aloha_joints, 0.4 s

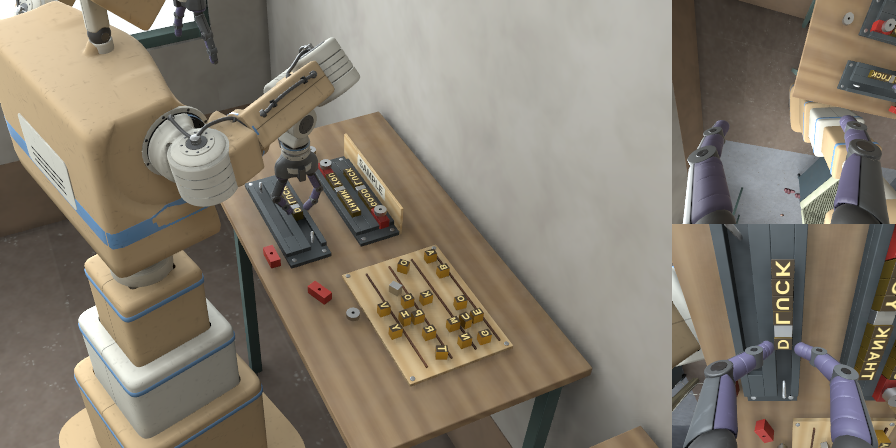R joints 99 -9 -131 88 -48 9 -155, 352 -58 37, 0 0 -100, 95 -30 0, 23, tips 0 -20 145, 0 20 146. L joints 136 40 -123 117 -74 29 -109, 347 300 275, 0 0 -100, 0 -100 0, 126, tips 0 75 146, 0 -74 147. Torso joints 543. Base. Camera -433 -1168 1239, 46 57 -68, 78 -63 0
[2.381, 0.705, -2.144, 2.048, -1.291, 0.510, -1.899, 1.00, 0.000, 0.075, 0.146, 0.000, -0.074, 0.147, 1.724, -0.153, -2.288, 1.536, -0.831, 0.159, -2.703, 0.19, 0.000, -0.020, 0.145, 0.000, 0.020, 0.146, 0.543, 0.000, 0.000, 0.000]

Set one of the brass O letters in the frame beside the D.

[2.381, 0.704, -2.144, 2.048, -1.291, 0.510, -1.899, 1.00, 0.000, 0.075, 0.146, 0.000, -0.074, 0.147, 1.740, 0.091, -2.232, 1.662, -0.912, 0.096, -2.307, 0.21, 0.000, -0.022, 0.146, 0.000, 0.021, 0.147, 0.543, 0.000, 0.000, 0.000]
